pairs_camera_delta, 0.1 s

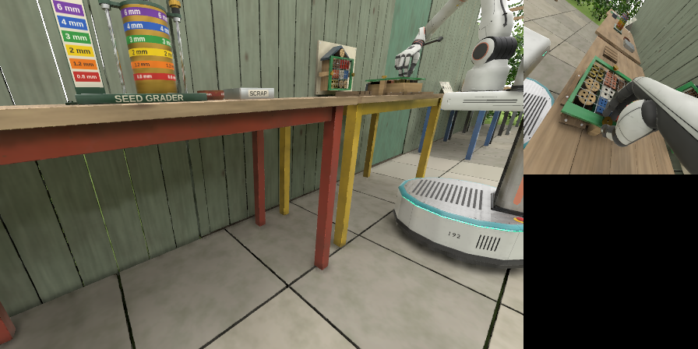R 949 -651 1433, -2 95 31, -90 12 -42, 19, tips 21 45 176, 33 83 178, 9 85 178, -14 57 91, -30 56 82. Base. Camera 807, -2 -94 -33

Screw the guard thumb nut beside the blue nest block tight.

position x=+1 y=+1 z=-1 rotation rx=+0.9 ry=+18.0 rz=+6.0 grip=-15 thumb thumb_x=+1 thumb_y=+12 thumb_z=-3 index index_x=-1 index_y=-5 index_z=-2 middle middle_x=-1 middle_y=-5 middle_z=-3 ring ring_x=+0 ring_y=+0 ring_z=-4 little little_x=+1 little_y=+1 little_z=-4 | base forward=+0 left=+0 turn_left=+0.0
